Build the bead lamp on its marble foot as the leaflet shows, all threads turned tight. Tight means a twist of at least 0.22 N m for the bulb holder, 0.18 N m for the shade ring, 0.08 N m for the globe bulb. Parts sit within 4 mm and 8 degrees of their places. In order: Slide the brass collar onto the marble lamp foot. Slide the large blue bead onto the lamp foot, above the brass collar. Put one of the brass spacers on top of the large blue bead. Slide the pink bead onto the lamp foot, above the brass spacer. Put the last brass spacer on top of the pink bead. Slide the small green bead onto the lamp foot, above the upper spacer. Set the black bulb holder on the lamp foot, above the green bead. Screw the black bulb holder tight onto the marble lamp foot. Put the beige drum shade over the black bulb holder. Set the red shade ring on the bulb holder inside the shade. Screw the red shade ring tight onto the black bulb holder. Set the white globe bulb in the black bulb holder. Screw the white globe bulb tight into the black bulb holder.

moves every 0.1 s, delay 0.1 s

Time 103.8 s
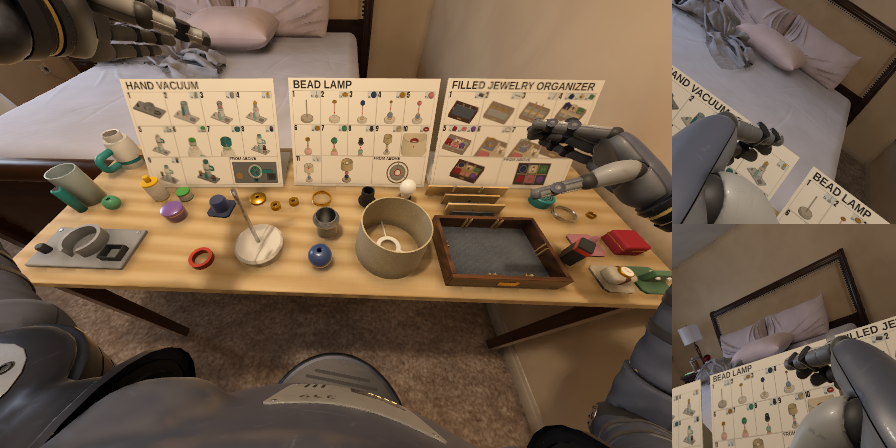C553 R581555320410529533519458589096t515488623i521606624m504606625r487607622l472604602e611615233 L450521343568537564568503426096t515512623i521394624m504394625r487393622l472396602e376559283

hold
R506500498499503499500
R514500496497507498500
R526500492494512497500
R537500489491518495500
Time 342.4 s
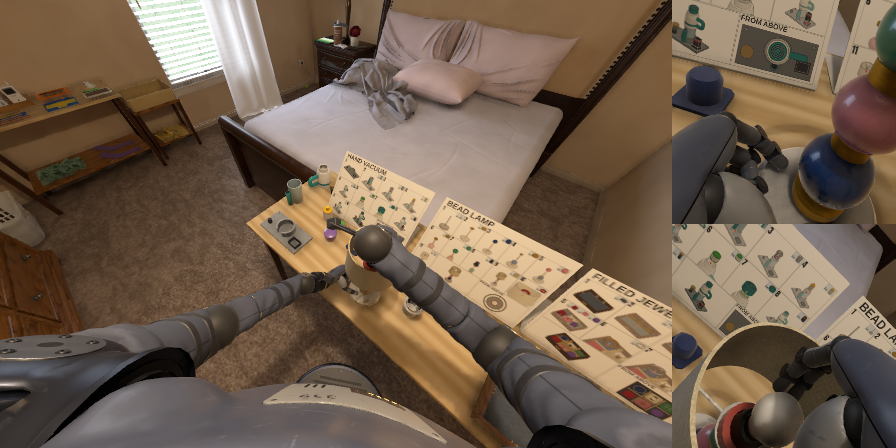C553 R529641328500600500552500585048t515515624i524578625m506578625r490542556l478541551e578622264 L521706331574563475467500406033t518486625i517420625m506457573r491459565l478461558e438628274

Rr500499504
Rr500500503
Rr500500502l500501503
Rr500500502
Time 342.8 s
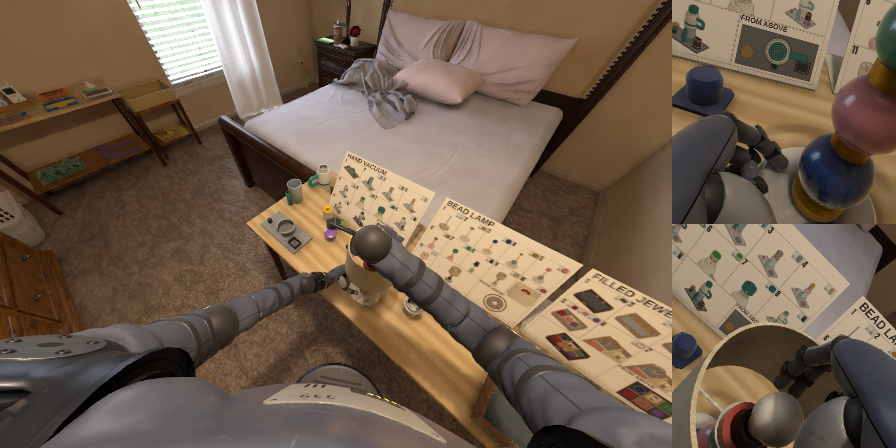C553 R529641328500600500552500585054t515512624i524581625m506581625r490540562l478539556e578622264 L521706331574563475467500406033t518486625i516420625m506457573r491459565l478461558e438628274

R500501501500494500500r500500502l500500502
R500501501500482500500r500500502l500500501e520494498
R501500501500469500500r500500502
R501500500500457501500l501500501
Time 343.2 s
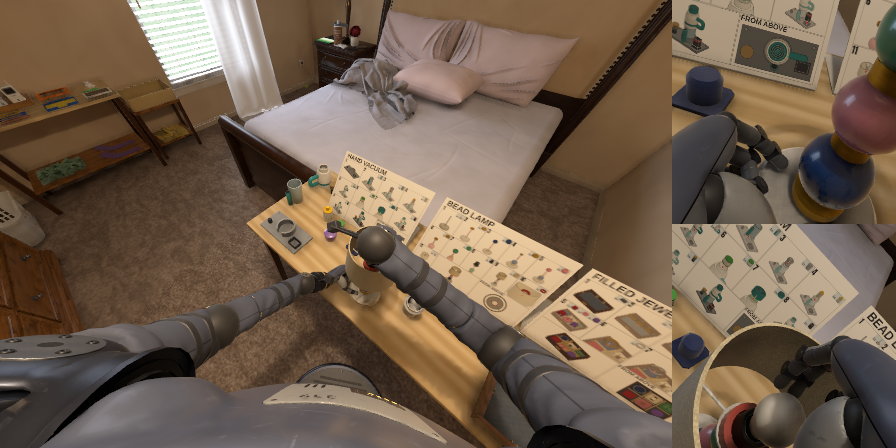C553 R529642329500600500542500591054t515512624i524581625m506581625r490540564l478540558e582621263 L521706331574563474467500406033t518486625i517420625m506457573r491459565l478461558e438628274

R501500500500451501500
R501500500500448501500e547473497
R501500500500448501500
R501500501500448501500l500499500
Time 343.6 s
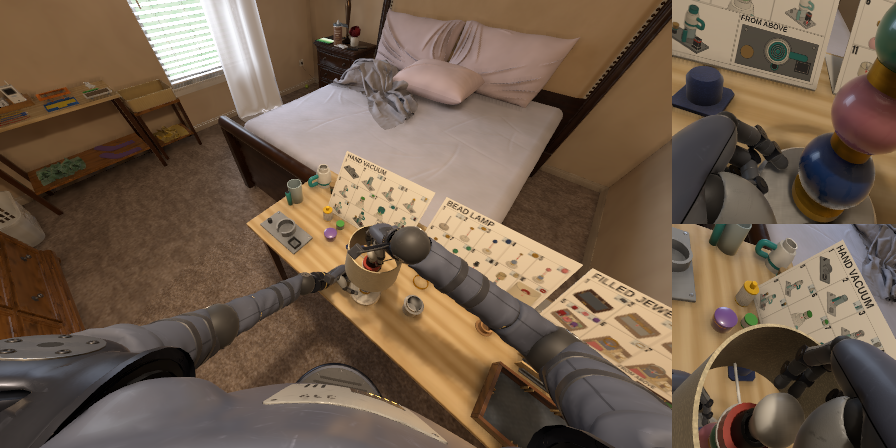C553 R529642329501600500473500596054t515512624i524581625m506581625r490540566l479540559e600612262 L521706331574563475467500406033t518486625i516420625m506457573r491459565l478461558e438628275

R500500501500449501500
R501499501500450501500
R501499502499450501500
R500499502499449501500
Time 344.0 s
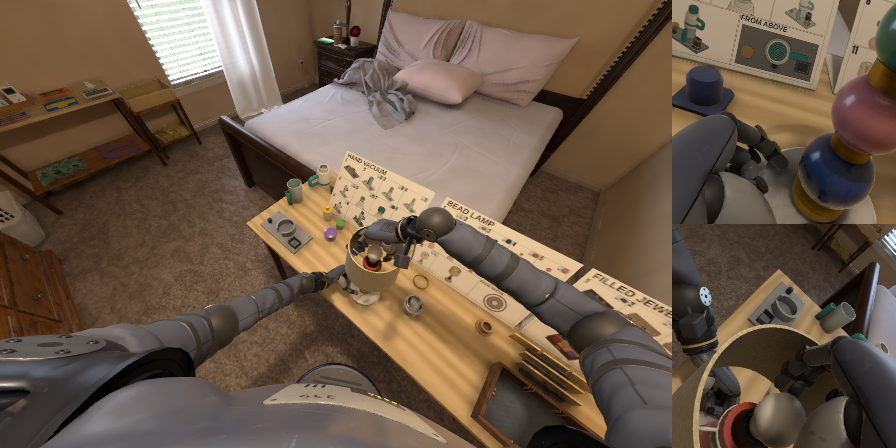C553 R529642328501600500414501551054t515512624i524581625m506581625r490540566l479539559e610600266 L521706331574563475467500406033t518486625i516420625m506457573r491459565l478461558e437628274

R499500501500448501500
R499500501500448501500
R500500501499448500500
R500499501499448500500
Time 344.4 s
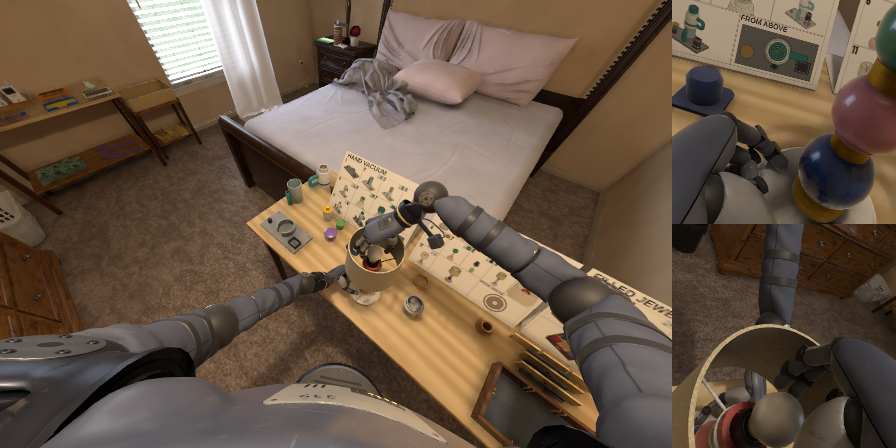C553 R529642328500600501403500477054t515512624i524581625m506581625r490540566l479539559e603595278 L521706331574563475467500406033t518486625i516420625m506457573r491459565l478461558e438628274

R500499500499452500500t500508500i500492500m500492500
R500500500500461500500t500503500i500499500m500499500
R500500500500474499500t501507499i499497499m500497499r500500499l500500499
R500500501499488499500t500504500i500495500m500495500r500500501l500500501
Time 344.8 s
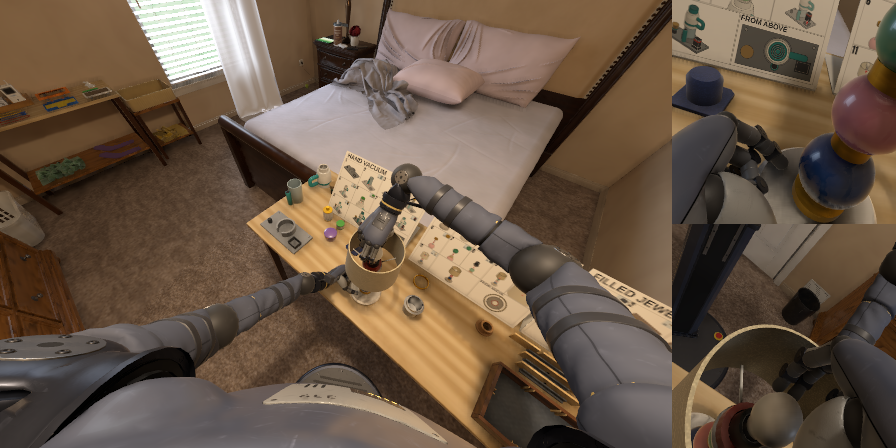C553 R529641328499600501440500420045t515517624i524576625m506576625r490540566l479539559e590590290 L521706331574563474467500406033t518486625i517420625m506457573r491459565l478461558e438628274

Ri500495500m500495500r500500501l500500501
Rt500498500i500496500m500496500
Rt500503500i499500500m500500499r500500499
R501501500500505500500t500510499i500497500m500497499r500500497l501501498
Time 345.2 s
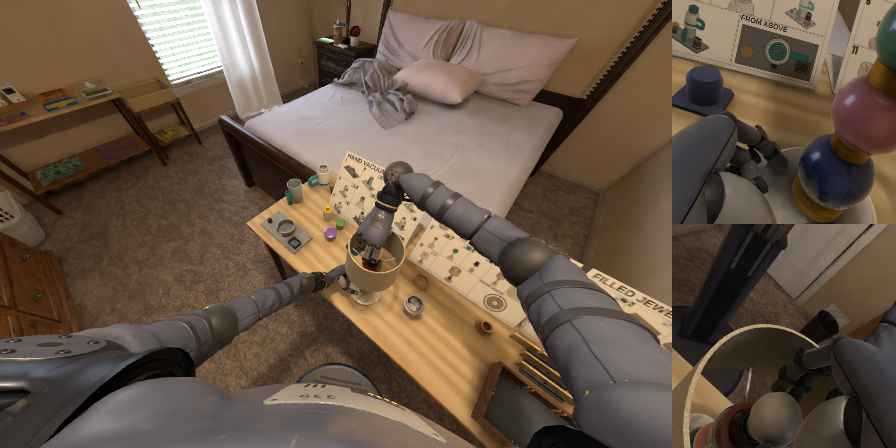C553 R529641329500600500449500414041t515518625i524574625m506574625r490540567l478539560e586589292 L521706331574563475467500406033t518486625i516420625m506457573r491459565l478461558e438628274

R501501500500517500500t501516497i500495499m500495498
R500501500500530500500i500494499r500500497l501500497
R500501500500541500500t502515497i499492499m500492499r500500497l501500497
R500500500500549500500m500493499r500500497e535510471
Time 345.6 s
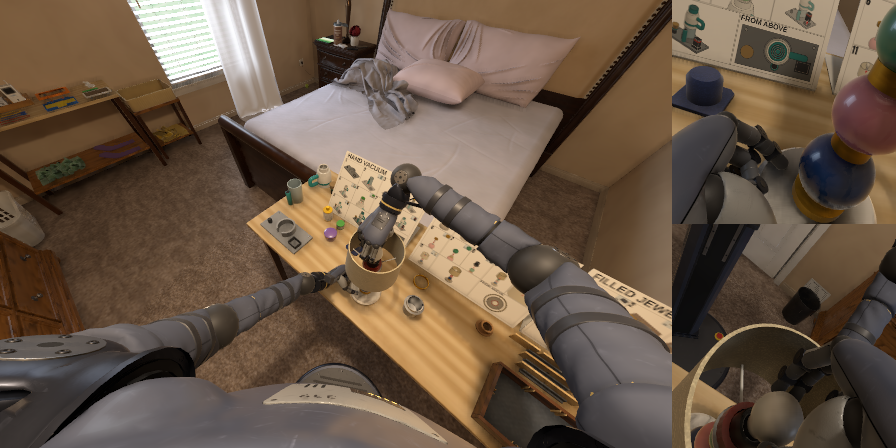C553 R529641328500600500430500429038t515520624i524573625m506573625r490540564l479540558e592592288 L521706331574563474467500406033t518487625i517420625m506457573r491459565l478461558e438628274

R500500500500552500500r500500497l500500498
R500501500501552500500r500500497l500500498
R500501500501551500500l500500498
R500501499500551501500r500501497l500501498e518511471
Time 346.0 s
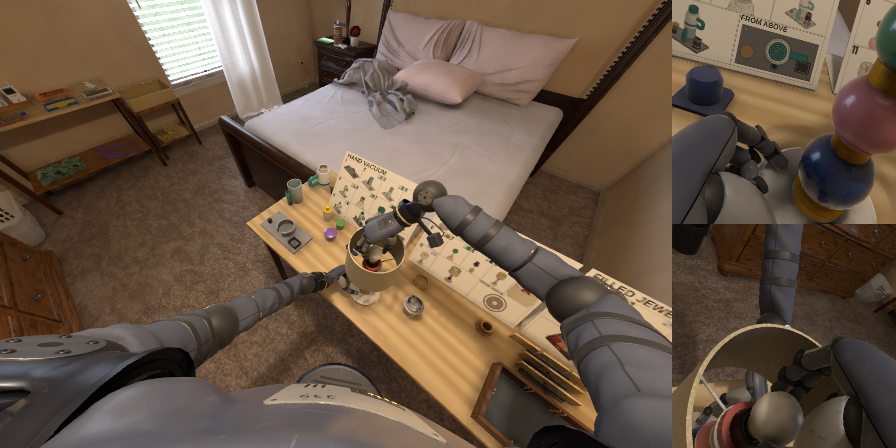C553 R529642329501600500400501496038t515520624i524573626m506573625r490540560l479539555e605596275 L521706331574563474467500406033t518487625i517420625m506457573r491459565l478461558e438628274

R500501500500550501500e505522471
R499501500501550500500
R499501500501551500500r499501499l500501498
R499500500500551500500
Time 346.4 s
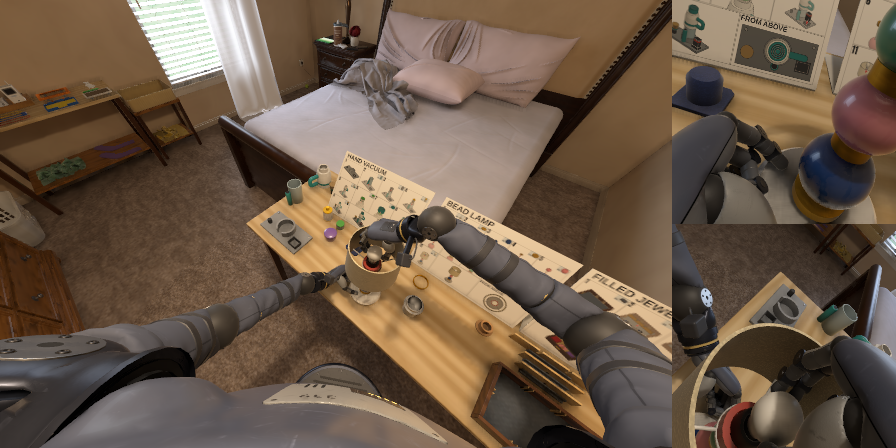C553 R529642329500600500424500565038t515520624i524573626m506573625r490541557l479540553e609604264 L521706331574563474467500406033t518487625i517420625m506457573r491459565l478461558e438628274

R499500500500552499500
R499501501500552499500t503515497r500502499
R499501501500552499500
R499500501500549499500
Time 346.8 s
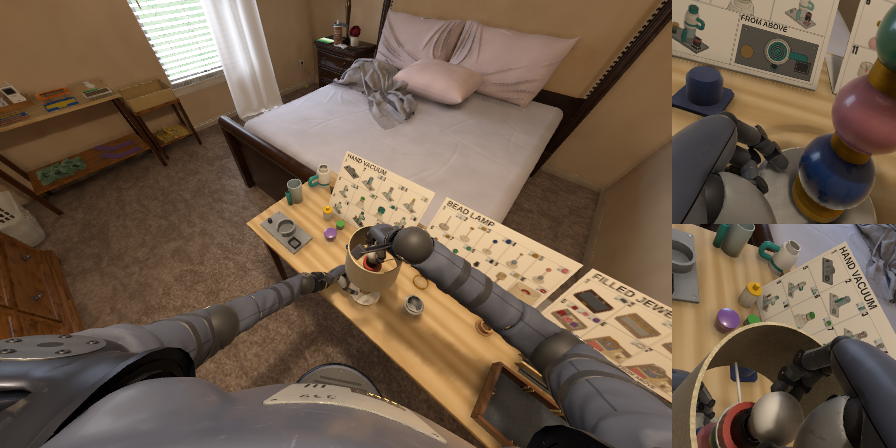C553 R529642328499600500491500600038t515520624i524573626m506573625r490542556l478541551e597616261 L521706331574563474467500406033t518487625i517420625m506457573r491459565l478461558e438628274

R499500501500540499500
R499500501500528499500t501509499i499496499m500496499
R499500501500514499500t500502500i500499500m500499500
Rt500499500i500501500m500501500
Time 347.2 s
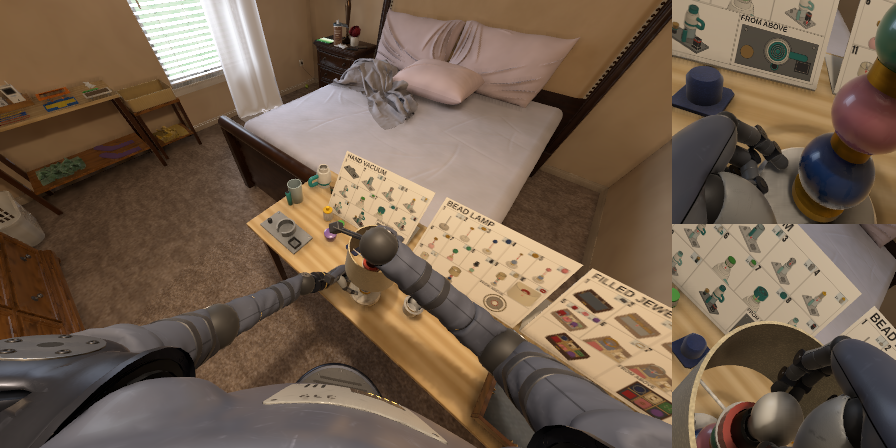C553 R530642328499600500548500588038t515520624i524573626m506573625r490543556l478541551e580622262 L521706331574563474467500406033t518486625i516420625m506457573r491459565l478461558e438628274

Rt501498500i500503500m500503500
Rt501497500i500504500m500504500
Rt501494500i500507500m500506500r500499501l500499501
R500500500t500495500m500505500r500499502l501498503
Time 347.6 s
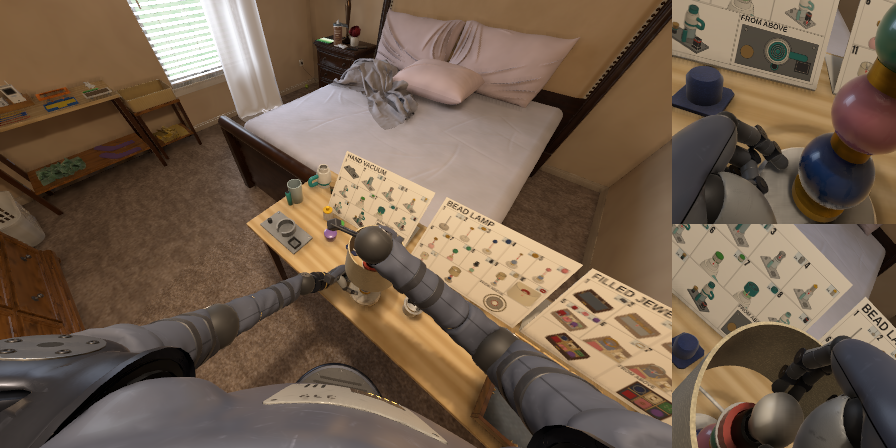C553 R529642329500600500551500586044t515517624i524576626m506576625r490543556l478541551e578623263 L521706331574563475467500406033t518486625i517420625m506457573r491459565l478461558e438628274

Rt500497500i500503500r500498506l501498505
Rr500499504
hold
Rr500500502l500501503
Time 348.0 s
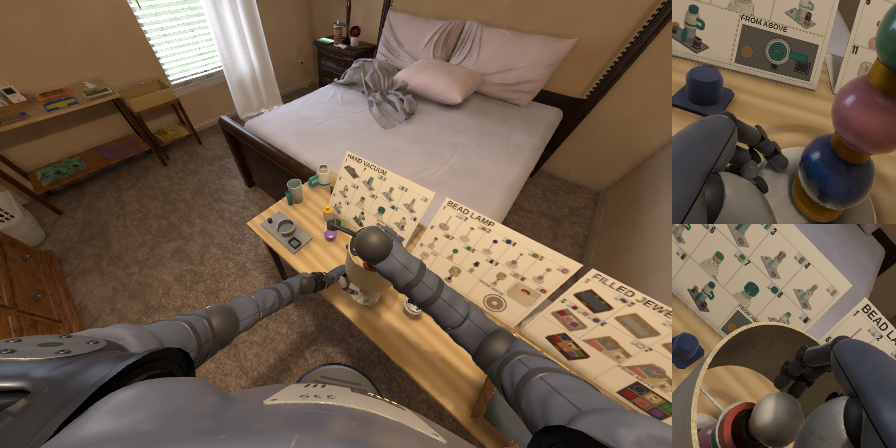C553 R529642328500600500551500586053t515512624i524581626m506581625r490541561l479539555e578623263 L521706331574563475467500406033t518486625i516420625m506457573r491459565l478461558e438628274

hold
R500500501500496500500r500500502l500500503
R500500501500485500500r500500502
R501501501500471500500r500500502
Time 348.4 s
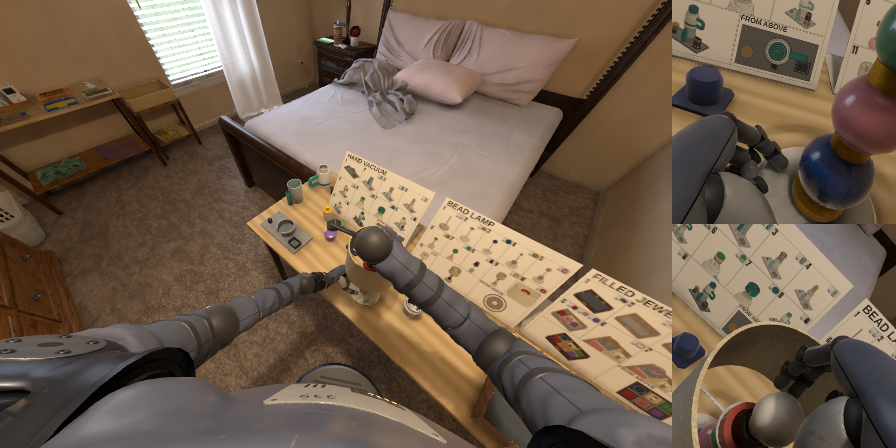C553 R529642328500600500549500587054t515512624i524581626m506581625r490541563l478540558e579622263 L521706331574563474467500406033t518486625i517420625m506457573r491459565l478461558e438628274

R501501500500459500500r500500502e544485494
R501500500500451500500
R501500500500448501500r500499501
R501500501500448501500
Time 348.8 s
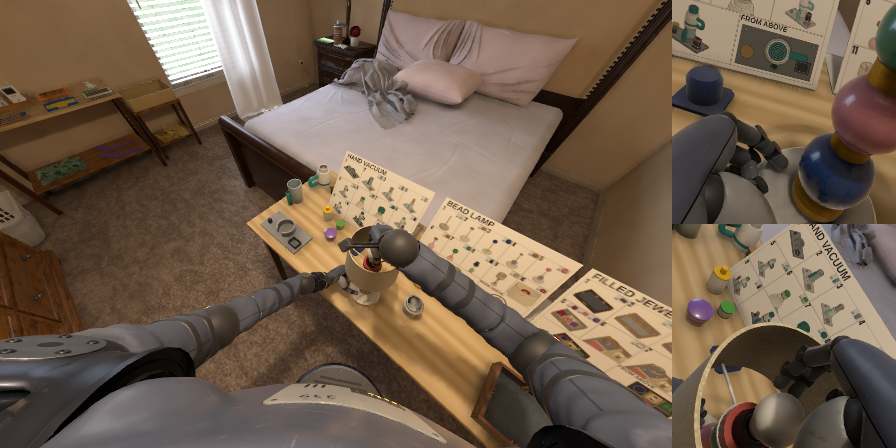C553 R529642328501600500495500600054t515512624i524581626m506581625r490541565l478539559e595617261 L521706331574563475467500406033t518486625i516420625m506457573r491459565l478461558e438628274

R500499501500448501500
R500499501500448501500
R501500502499450501500
R501500502499450501500
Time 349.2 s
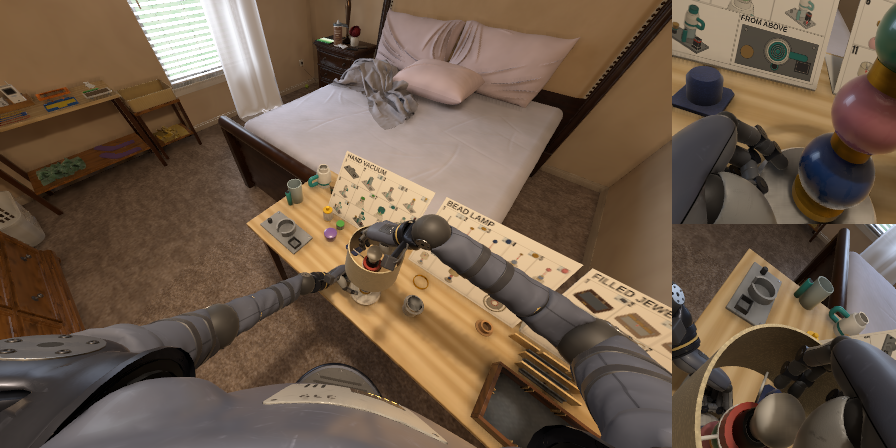C553 R529642328501600500426501567054t515512624i524581626m506581625r490540566l478539559e609604264 L521706331574563475467500406033t518486625i517420625m506457573r491459565l478461558e438628274

R501499502500449501500
R500499501500448501500
R499500501499448501500
R499500501499448500500
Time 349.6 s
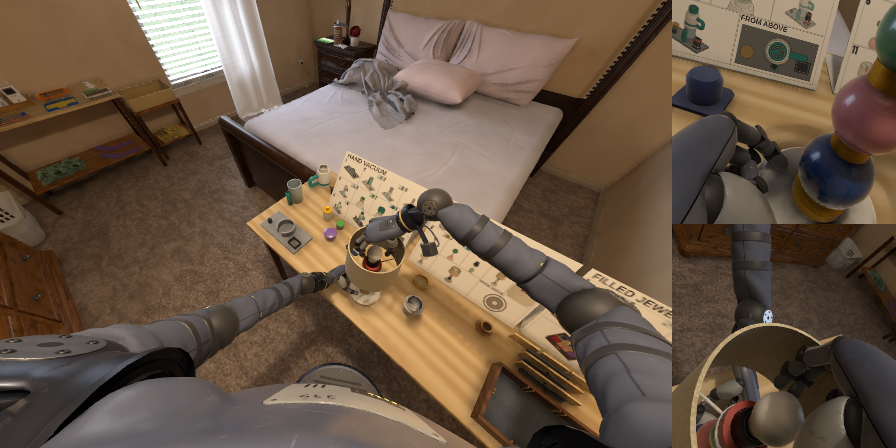C553 R529642328501600501400501498054t515512624i524581626m506581625r490540566l478539559e606597274 L521706331574563475467500406033t518486625i516420625m506457573r491459565l478461558e438628274

R500500501499448500500
R500499501499450500500t500506500i500494500m500494500
R500499500500459500500t500502500i500499500m500499500
R500500500500471499500t500506499i500497499m500497499r500500499
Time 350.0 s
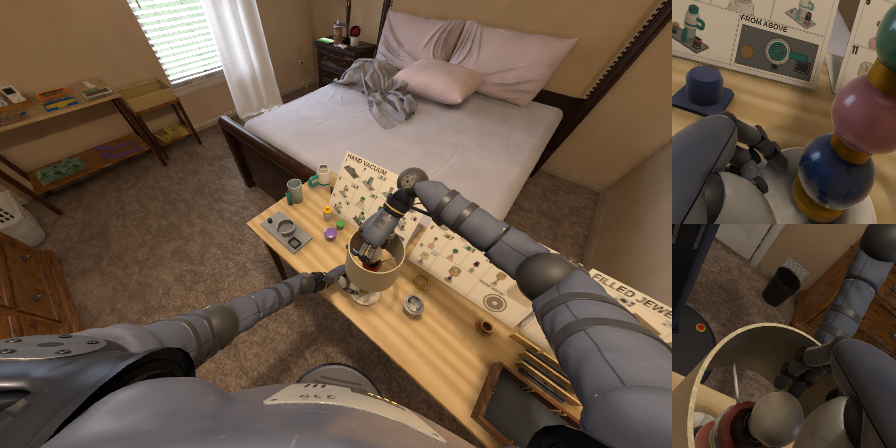C553 R529642328499600500430500429051t515513625i524580626m506579625r490540566l478539559e592592288 L521706331574563474467500406033t518487625i517420625m506457573r491459565l478461558e438628274

R500500500499485499500t500504500i500494500m500495500r500501500
Rt500504500i500495500m500495500
Rt500499500i500495500m500496500r500500501
Rt500502500i500499500m500499500
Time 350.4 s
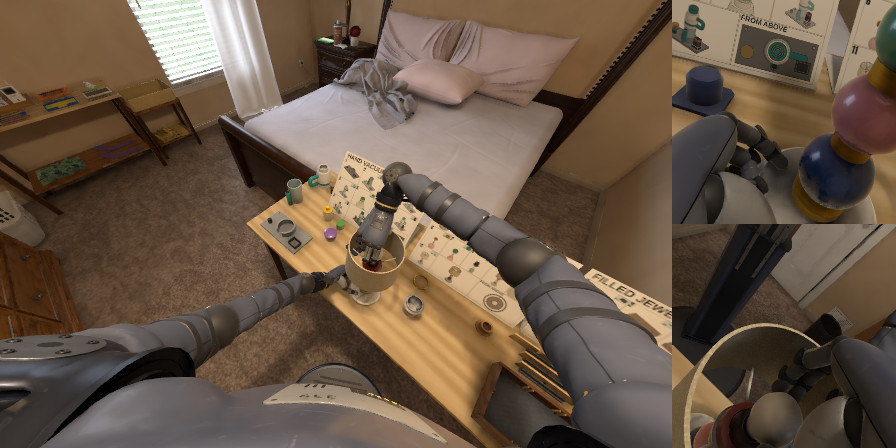C553 R529642328500600500451500413041t515518624i524574626m506574625r490540566l478539559e586590292 L521706331574563475467500406033t518487625i517420625m506457573r491459565l478461558e438628274

R501501501500504500500t500508499i499496499m500498499r500500499l501500499
R501501501500514500500t501514498i499494499m500495499r500500497l501500497
R501501501500527500500t501515497m500494498
R500500500500539500500t501515497i499492498m500493498r500500497l501500497
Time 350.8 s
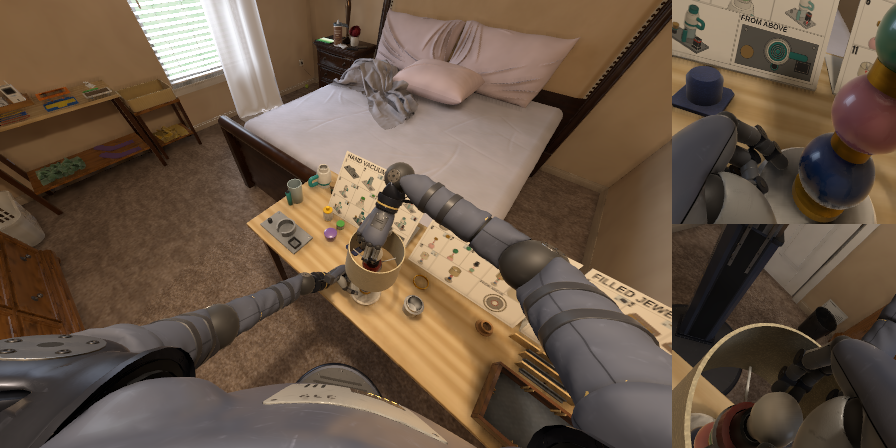C553 R529642328500600500443500418039t515519624i524573625m506573625r490540565l479539558e588591290 L521706331574563474467500406033t518486625i517420625m506457573r491459565l478461558e438628274

R500500500500548500500r500500497l500500498e535511472
R500500500500551500500r500500497l500500498
R500500500501551500500i499492499r500500497l500500498
R500500500501552500500
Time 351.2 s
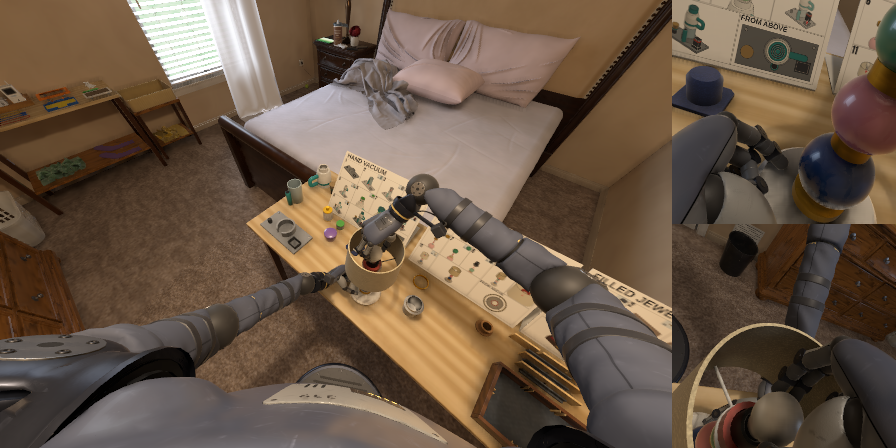C553 R529642329501600500404501471038t515520624i524573625m506573625r490540561l479539555e601596279 L521706331574563474467500406033t518487625i517420625m506457573r491459565l478461558e438628274

R500500500500552501500r500501497l500501498
R500501500500550501500e509518471
R499501500501549500500e497526473
R499500500501550500500t502514498r499501499l500501499
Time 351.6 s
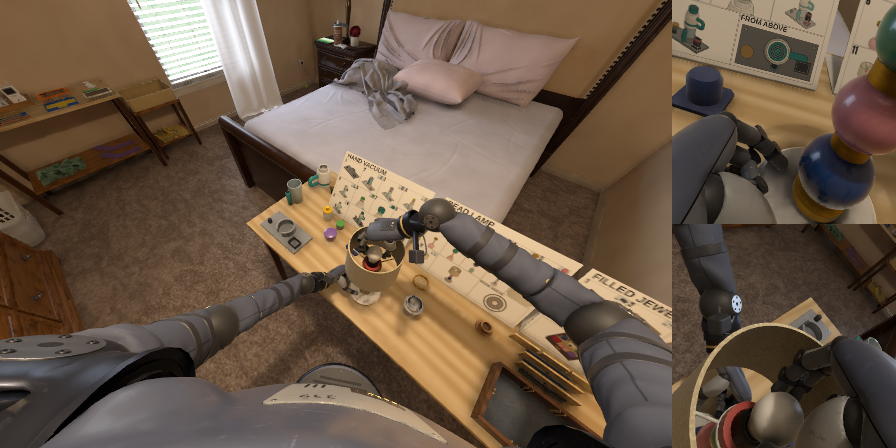C553 R529642328500600499411500545038t514520624i524573625m506573625r491541558l479540553e609601267 L521706331574563474467500406033t518487625i517420625m506457573r491459565l478461558e438628274

R499500500500551500500
R499501501500552500500
R499501501500552499500t503515497r500501499l500501499
R499500500500552499500
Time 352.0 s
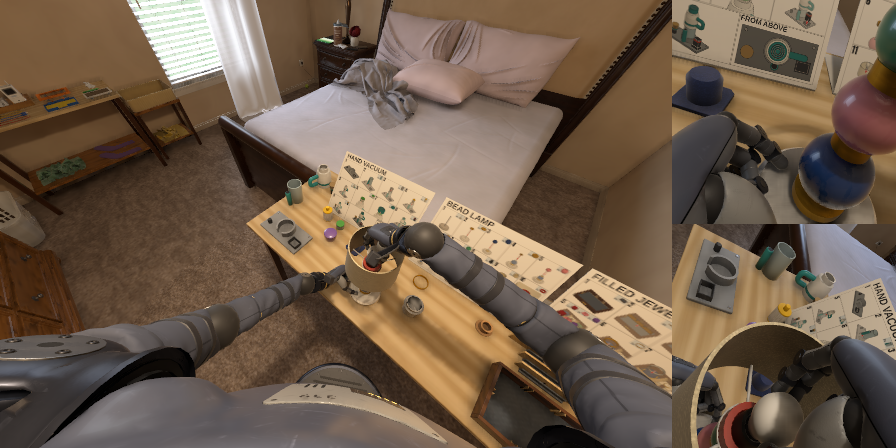C553 R529643329499600499466500594038t514519624i524572625m506572625r490541557l478541552e602613260 L521707331574563474467500406033t518487625i517420625m506457573r491459565l478461558e438628274

R499500500500550499500
R499500501500541498500
R499500500500530498500t502510498i500494499m500495499
R499500500500516499500t501503500i500498500m500499500
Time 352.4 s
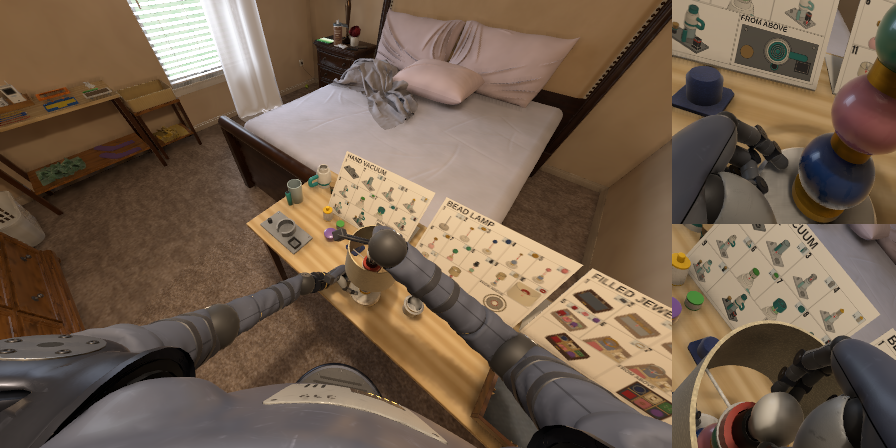C553 R529643328499600500536500593038t515520624i524572625m506573625r490542556l478542551e583622261 L521707331574563474467500406033t518487625i517420625m506457573r491459565l478461558e438628274

Rt500499500i500501500m500501500
R499500501499501499500t500498500i500502500m500502500
Rt500497500i500504500m500503500
Rt500496500i500505500m500504500r500500501l500500501
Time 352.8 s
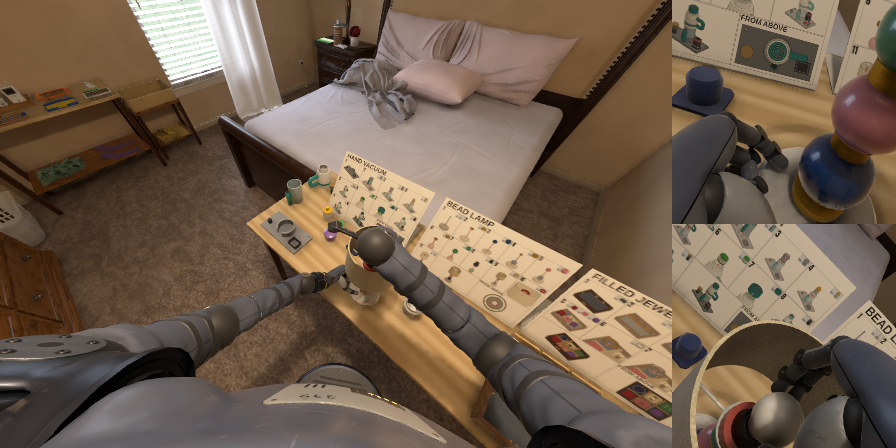C553 R529643329500600500549500587042t514518624i524574626m506574625r490542556l478542551e578623261 L521707331574563475467500406033t518487625i516420625m506457573r491459565l478461558e438628274

Rt500495500i500506500m500506500r500498503l500499501
R501500500m500504500r500498506l501498505
Rt501498500r500499504l501497504
Rt501500500r500500503l501499505
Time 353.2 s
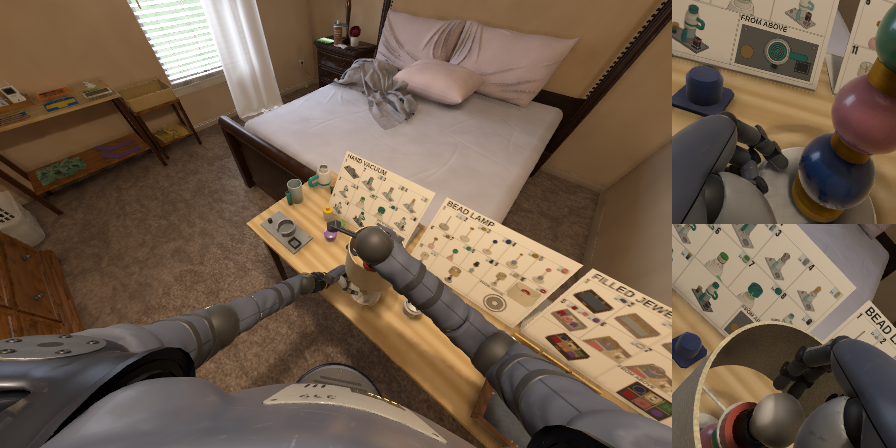C553 R529643328500600500549500587052t514513624i524580626m506580625r490540559l478541553e578623262 L521707331574563474467500406033t518487625i517420625m506457573r491459565l478461558e438628274

Rr500500502l500500503
Rr500500502l500500503
R500500501500497500500r500500502
R500500501500487500500r500500502
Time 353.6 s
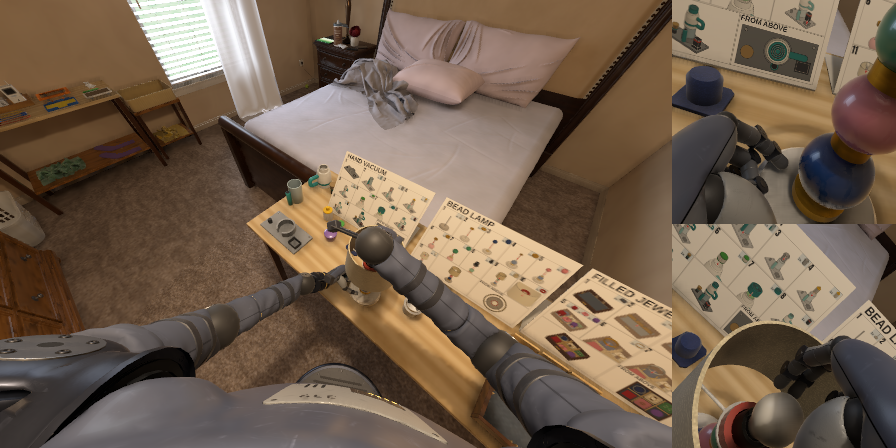C553 R529643328500600500549500587053t515513624i524581626m506580625r490540563l478540558e578623262 L521707331574563474467500406033t518487625i517420625m506457573r491459565l478461558e438628274

R500501500500474500500r500500502l501500501
R501501500500461500500e542486495
R501500500500452501500r500500501
R501500500500448501500
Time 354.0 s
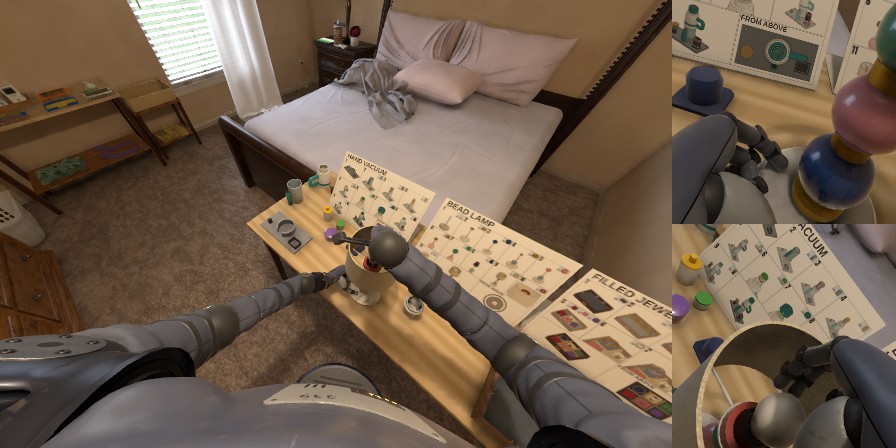C553 R529643329501600500515500599053t515513624i524581626m506580625r490540565l479539559e589620260 L521706331574563474467500406033t518487625i516420625m506457573r491459565l478461558e438628274

R501500501500447501500
R500500501500448501500
R500500501500448501500
R501500501499449501500
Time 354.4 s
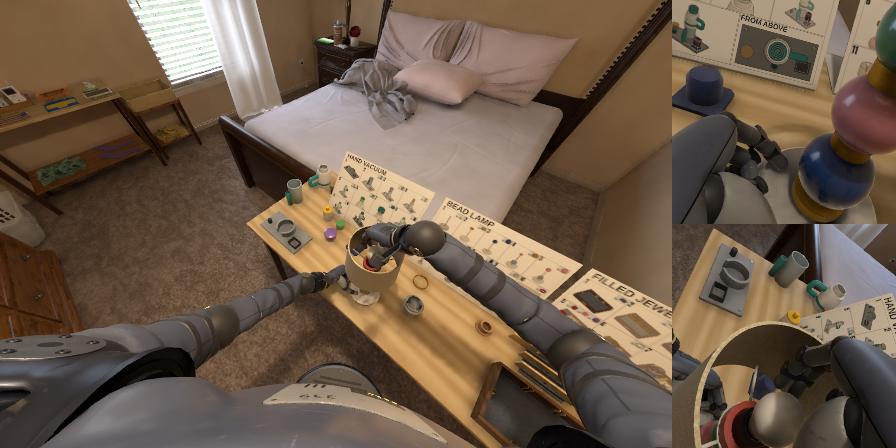C553 R529643328501600500441501581053t515513624i524581626m506580625r490540566l479539560e606609261 L521706331574563475467500406033t518487625i517420625m506457573r491459565l478461558e438628274

R501499502499450501500
R500499502500449501500
R500500501500447501500
R499500501499447501500
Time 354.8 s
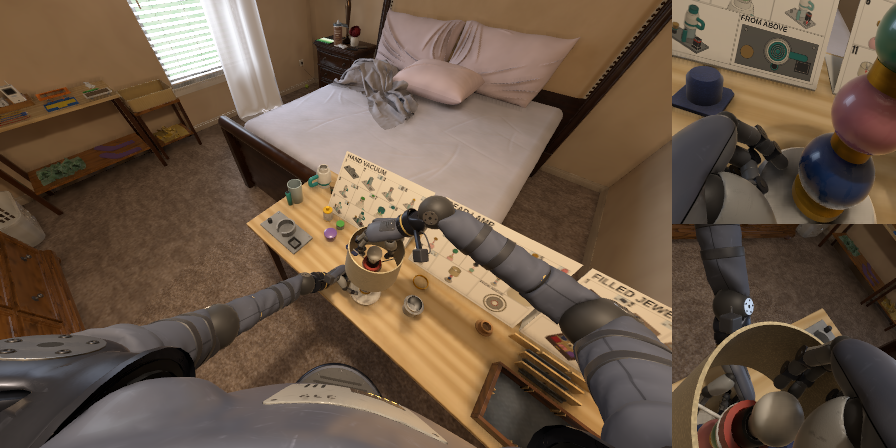C553 R529643329501600501402501517053t515513624i524581626m506580625r490540566l479539560e608599271 L521706331574563475467500406033t518487625i517420625m506457573r491459565l478461558e438628274

R499500501499447501500
R499500501499447500500
R500500500499449499500t500504500i500496500m500496500
R500499500499457499500t500507500i500493500m500493500
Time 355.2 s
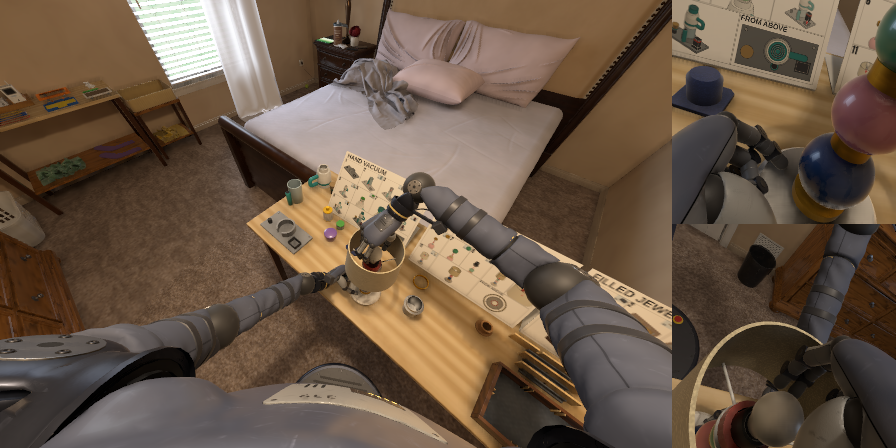C553 R529643329500600501419500442053t515513624i524581626m506580625r490540566l479539560e595594284 L521706331574563474467500406033t518487625i517420625m506457573r491459565l478461558e438628274

R500499500499468500500t500505500i500498500m500498500
R500500500500483500500t500502500i500497500m500498500
R500500501500494499500
Rt500506499i499495499m500496499r500500499l500500499
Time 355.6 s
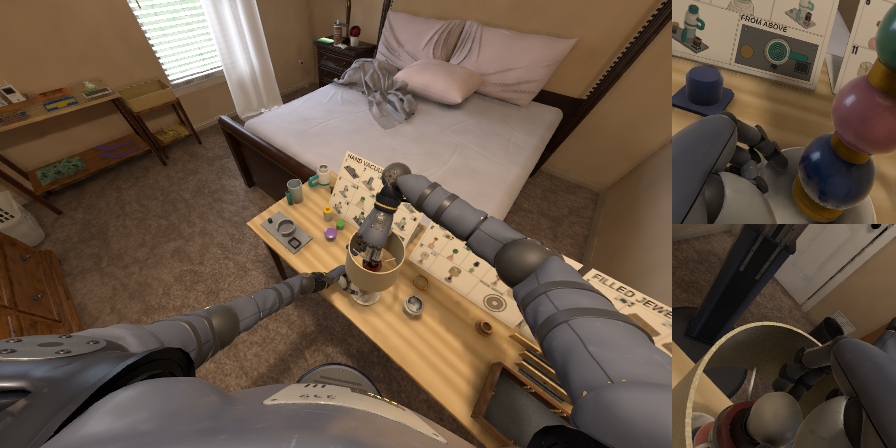C553 R529643328499600500455500411044t515518624i524577626m506576625r490540566l479539560e585590292 L521706331574563474467500406033t518487625i517420625m506457573r491459565l478461558e438628274

Rt500512498i499493499m500494499r500500497l500500497
R500501500500503500500t501514497i499492498m500493498
R500501500500513500500t501513498r500500497l501500497
R500500500500525500500t501514498i499492499m500493499r500500497l501501498
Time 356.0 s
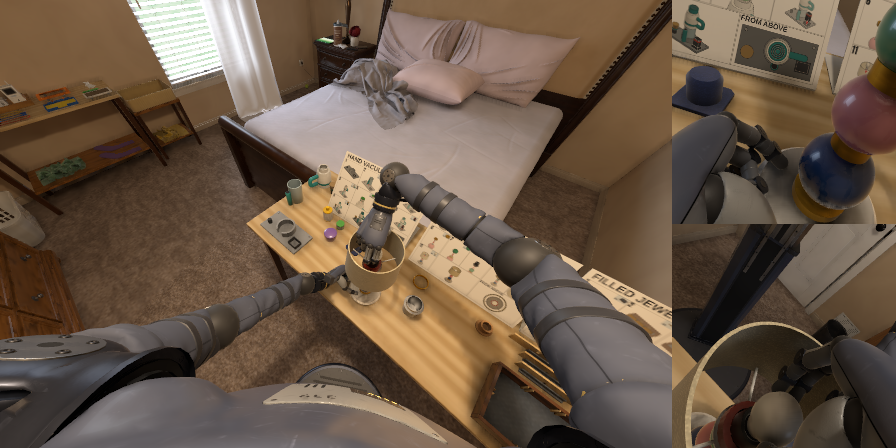C553 R529643328500600500455500411039t515520624i524573625m506573625r490540563l479539557e585590292 L521706331574563474467500406033t518487625i517420625m506457573r491459565l478461558e438628274

R501500500500538500500m500494499l501501498
R501501500500548501500i499493499r500500497l500500498e536513472
R501501500500553501500
R500501500500553500500r500501497l500500498
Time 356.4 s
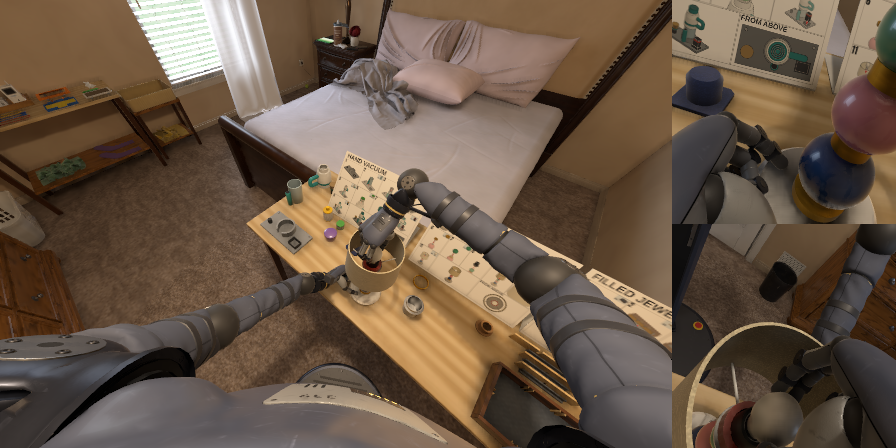C553 R529643328500600500416500446038t515520624i524573625m506573625r490540560l479540555e596595284 L521706331574563474467500406033t518487625i517420625m506457573r491459565l478461558e438628274

R500501500500552500500
R500501500500552501500
R500501500501551501500r499501498l500501498e511518469
R500501500501551500500e499525471
